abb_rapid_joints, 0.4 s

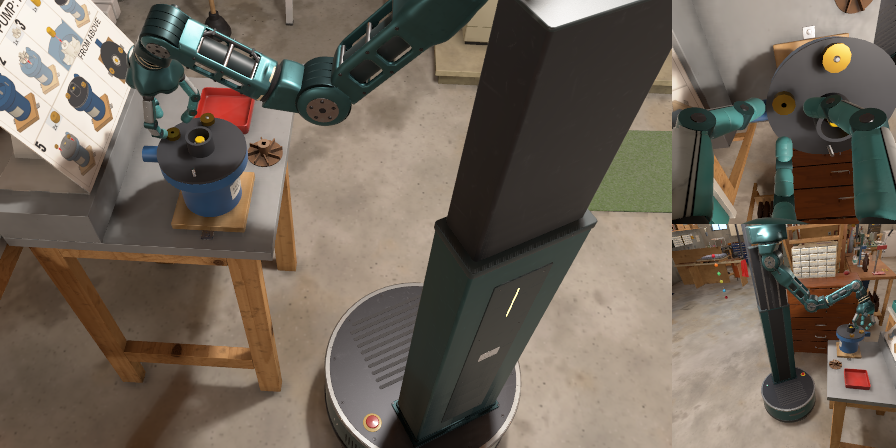R joints -60 34 87 -23 -87 -148, 373 429 217, 0 1 -100, -92 -39 0, 44, tips 0 -30 152, 26 15 152, -26 15 152. Torso joints 774. Base. Camera -533 507 1050, 54 -25 -81, -42 -91 0
MoveAbsJ [-60.4,33.6,87.2,-23.0,-87.2,-148.1], vmax, fine, tool0;
g_MoveTo 44.0;
Set_thumb [0.0,-29.9,152.4];
Set_index [26.4,15.3,152.2];
Set_middle [-26.4,15.3,152.4];
Set_torso [774.3];
Set_base [0.0,0.0,0.0];

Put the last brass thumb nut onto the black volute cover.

MoveAbsJ [-60.2,32.3,84.3,-23.0,-83.2,-146.7], vmax, fine, tool0;
g_MoveTo 44.4;
Set_thumb [0.0,-30.6,151.9];
Set_index [26.6,15.3,152.2];
Set_middle [-26.0,15.5,152.3];
Set_base [0.1,0.0,0.0];
